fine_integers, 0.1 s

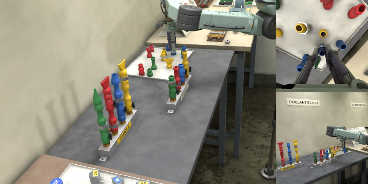R 659 -244 35, -1 0 -100, 26 -97 0, 21. Base. Camera 540 1376 717, 18 -84 -50, -98 -14 -12
65927,-24395,3481,-31127,-4036,117,2120,0,0,0

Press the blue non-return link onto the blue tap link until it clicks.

65931,-24400,3474,-31146,-4032,94,17,-7,-4,0
